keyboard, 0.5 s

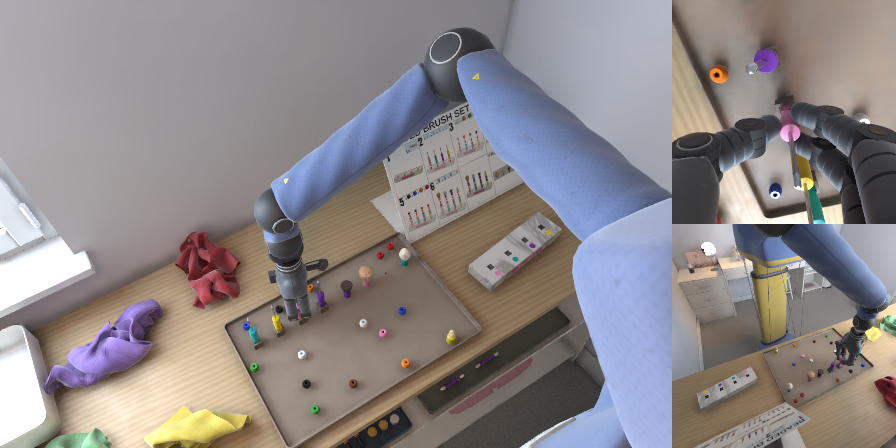R -164 1180 678, 0 100 0, 19 0 -98, 7, tips 0 -14 176, 15 15 178, -15 15 178. Base. Camera 1258, -5 79 61, 100 6 0

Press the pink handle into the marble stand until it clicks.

> r45 x7 index 0 -1 0
